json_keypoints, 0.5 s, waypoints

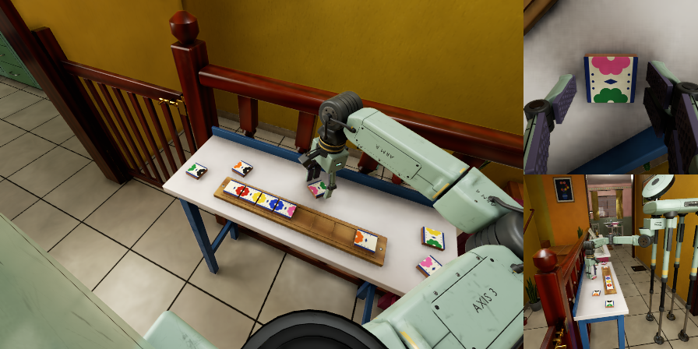R 697 131 30, 0 0 -100, 56 83 0, 65. Base. Camera 223 41 570, 57 35 -74, 52 -85 0
{"arm": {"points": [696.8, 131.1, 150.2, 673.1, 95.8, 30.2, 720.5, 166.2, 30.2]}, "base": [0.0, 0.0, 0.000]}

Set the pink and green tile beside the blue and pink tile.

{"arm": {"points": [696.1, 132.2, 142.7, 680.0, 107.3, 22.8, 712.8, 156.1, 22.7]}}
